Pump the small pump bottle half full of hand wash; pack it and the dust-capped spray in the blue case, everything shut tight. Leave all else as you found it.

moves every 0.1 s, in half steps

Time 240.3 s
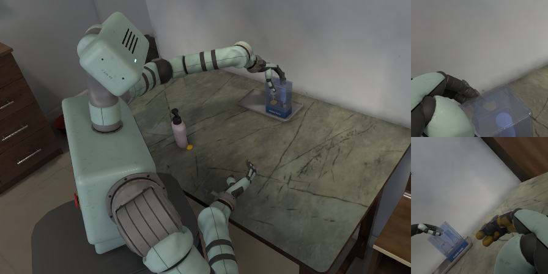C540 R499701450487495599599500513043t478521590i518576605m504577605e490703332 L544692541535588469436498423046t512490604i518431605m503430605e438658532

hold
L498496496501500498500
hold
L498496499
Lt503475495i499516498m501510498
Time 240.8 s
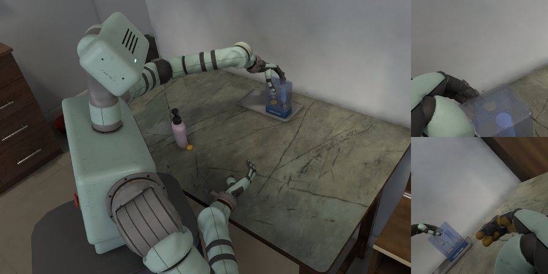C540 R499701450487495599599500513043t478521590i518576605m504577605e490703332 L544692541536588469436499423046t512490604i518431605m503430605e438658532

L499498497t505464489i499524495m501514497
L499498497499500502500t505462488i499525495
L499502497t504461487i499526494m500515496
L499508497
L498514499
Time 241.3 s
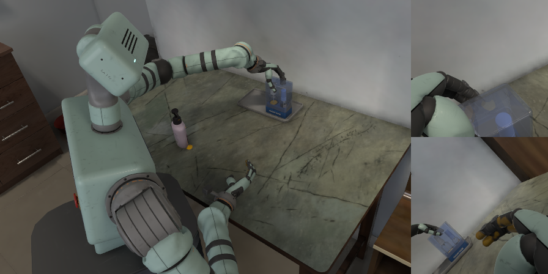C540 R499701450487495599599500513043t478521590i518576605m504577605e490703332 L544692540535588469436498423046t513489604i517431605m504431605e439658532

L498518499
L498524499
L501528498
L501526498
hold
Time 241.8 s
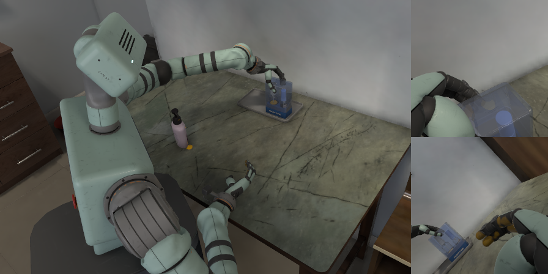C540 R498701450487494599599499513043t478521590i518576605m504577605e491703332 L544693541536588469436499423045t514489604i517431605m504431604e439659531

L501518498
L499508497
L499502497
L499496497
L499490497
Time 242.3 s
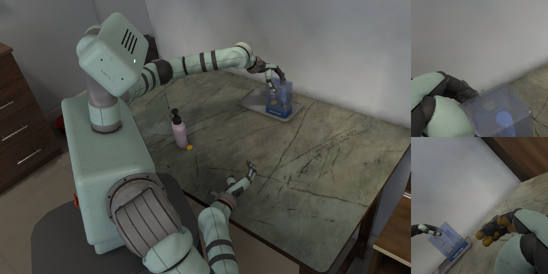C540 R499701450487495599599500513043t478521590i518576605m504577605e491703332 L544692541535588469436498423046t513489604i517431605m503431605e439658532

L499488497
L498488496
L497490498
hold
hold
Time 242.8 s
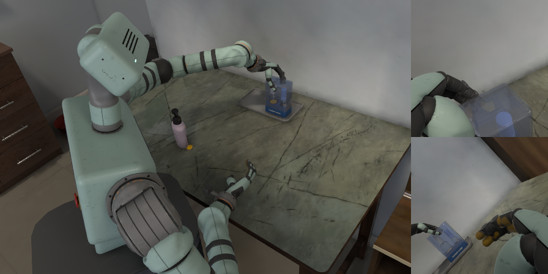C540 R499701450487495599599500513043t478521590i518576605m504577605e490703332 L544691540535588469436498423046t513489604i517431605m503431605e439657532

hold
hold
hold
hold
hold
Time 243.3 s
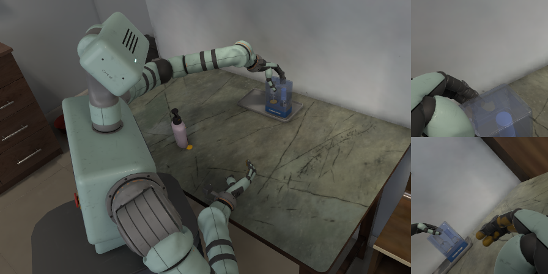C540 R499701450487495599599500513043t478521590i518576605m504577605e490703332 L544691541535588469436498423046t513489604i517431605m503431605e439657532

hold
hold
hold
L498500496t502475495i500516498m500509499
L498504496t500496500i500503500m500502500
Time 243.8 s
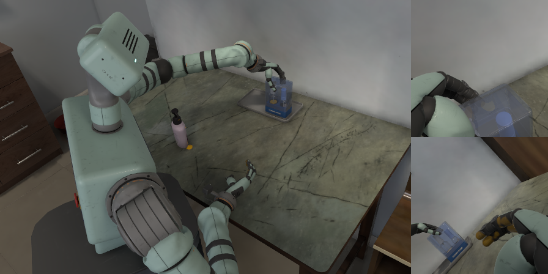C540 R499701450487495599599500513043t478521590i518576605m504577605e490703332 L544691540535588469436498423046t513489604i517431605m503431605e438658532

L498502499t500501500i500499500m500499500
Lt500501500i500499500m500499500
Lt500501500i500498500m500498500
Lt500501500i500497500m500497500
Lt500508499i500493500m500493500
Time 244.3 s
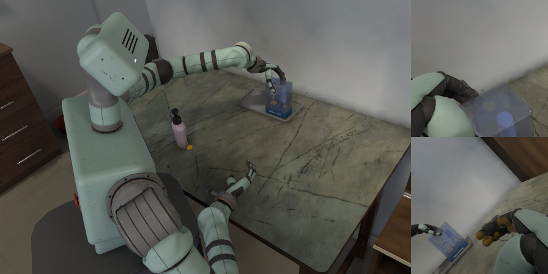C540 R499701450487495599599500513043t478521590i518576605m504577605e490703332 L544692540535588469436498423052t513493605i517429605m503428605e439658532

L498492499t500513499i500488500m500488500
L489474505t500516499i501488500m500487500
L482450512t500508500i501493500m501492500
L478432514t500501500i501499500m501498500
L481420514m500502500
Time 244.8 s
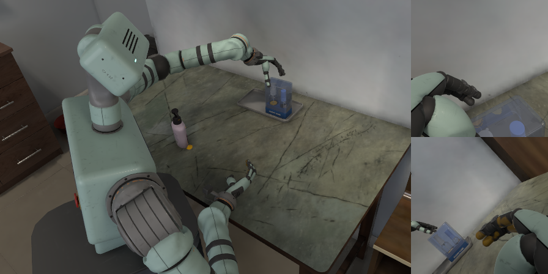C540 R499701450487495599599500513043t478521590i518576605m504577605e490703332 L541683543535588469436498423079t513507604i518416605m503415605e436653534

L485416511m500502500
L487420508t499499500
L489436505
L492452504
L494474501
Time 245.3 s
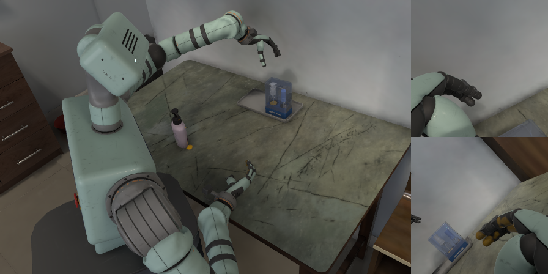C540 R499701450487495599599500513043t478521590i518576605m504577605e490703332 L538665546535588468436498423076t512505604i518417605m503417605e435645536

hold
L499496497
hold
hold
hold
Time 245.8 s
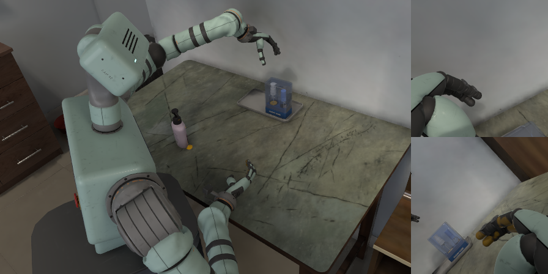C540 R499701450487495599599500513043t478521590i518576605m504577605e490703332 L538664546535588469436498423076t512505604i518417605m503417605e435644536

hold
hold
hold
hold
hold
